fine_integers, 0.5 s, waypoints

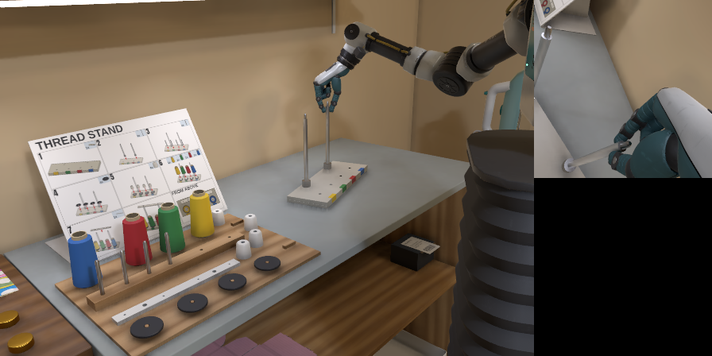R 509 -575 218, -1 0 -100, 97 24 -1, 0, tips 15 36 124, 16 57 125, 7 45 63, -10 43 56, -22 41 51. Base. Camera 232 861 523, 30 -89 -34, -95 -30 -5
50866,-57489,21842,-19279,-24723,125,0,1469,3606,12441,1641,5746,12546,664,4465,6284,-1038,4285,5622,-2188,4143,5108,0,0,0

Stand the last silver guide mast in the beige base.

50838,-57442,21823,-28230,-13749,27,0,1755,5114,11932,1838,4380,12045,659,4478,6344,-1052,4314,5607,-2136,4094,5116,-17,-22,-3
